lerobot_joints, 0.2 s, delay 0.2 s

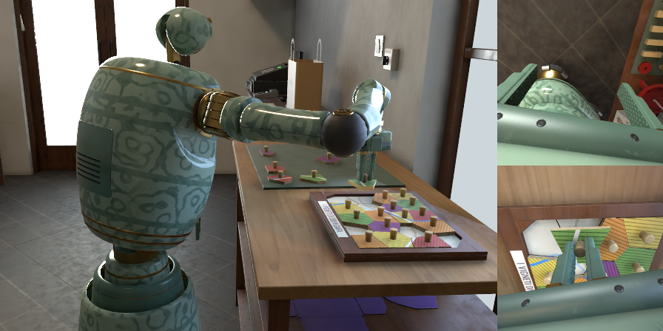R joints 85 90 -60 116 134 -120 8, 422 -454 881, 0 -1 -100, 87 -50 1, 14. L joints 0 -1 3 105 35 -107 71, 348 255 491, -1 0 -100, 65 -76 0, 110. Torso joints 169. Base. Camera -627 -1061 1243, 68 68 -28, 71 -71 2
{"right_j1.pos": 85.1, "right_j2.pos": 90.3, "right_j3.pos": -59.7, "right_j4.pos": 116.4, "right_j5.pos": 134.4, "right_j6.pos": -120.2, "right_j7.pos": 7.5, "right_grip.pos": 13, "left_j1.pos": 0.3, "left_j2.pos": -0.9, "left_j3.pos": 3.3, "left_j4.pos": 105.0, "left_j5.pos": 34.6, "left_j6.pos": -107.4, "left_j7.pos": 71.0, "left_grip.pos": 100, "t1.pos": 169.3, "forward.pos": 0.0, "left.pos": 0.0, "turn_left.pos": 0.0}

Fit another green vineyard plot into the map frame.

{"right_j1.pos": 84.7, "right_j2.pos": 90.3, "right_j3.pos": -60.1, "right_j4.pos": 116.4, "right_j5.pos": 133.5, "right_j6.pos": -119.2, "right_j7.pos": 6.7, "right_grip.pos": 0, "left_j1.pos": 0.3, "left_j2.pos": -0.9, "left_j3.pos": 3.3, "left_j4.pos": 105.0, "left_j5.pos": 34.5, "left_j6.pos": -107.4, "left_j7.pos": 71.0, "left_grip.pos": 100, "t1.pos": 169.4, "forward.pos": 0.0, "left.pos": 0.0, "turn_left.pos": 0.0}
